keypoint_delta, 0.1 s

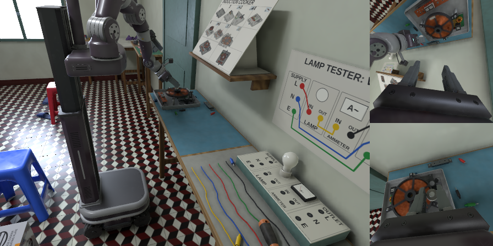R -30 460 1325, 72 66 19, 25 0 -97, 28. L -156 275 1453, 69 67 -29, 35 4 94, 56. Base. Camera 603, 2 49 87, 100 -5 0

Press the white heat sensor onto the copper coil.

R489493537496502496487502552 L500500500500499500500500500 B500500500
